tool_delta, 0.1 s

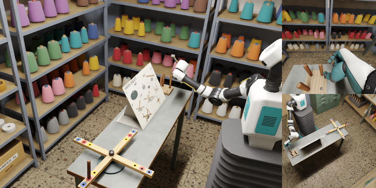R 309 901 1753, -39 84 39, 70 0 71, 20, tips 15 22 124, 16 71 125, 6 43 74, -10 40 66, -22 39 59. Base. Camera 1044, 3 52 85, 100 -6 0

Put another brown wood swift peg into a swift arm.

R501500504500500500501t500500500i500500500m500500500r500500500l500500500 B500500500
